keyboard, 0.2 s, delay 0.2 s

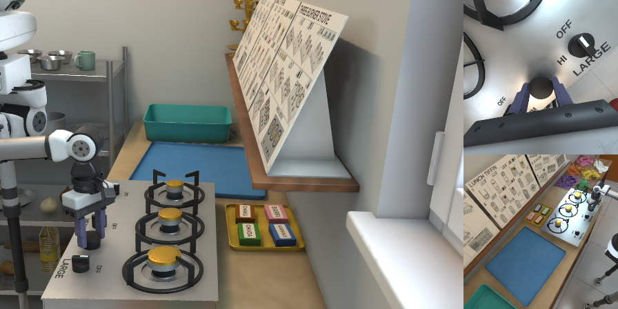R -291 578 1034, 1 100 -1, -54 0 -84, 44. Base. Camera 667, 2 33 94, 100 -5 0

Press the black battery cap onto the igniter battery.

> f5 x10
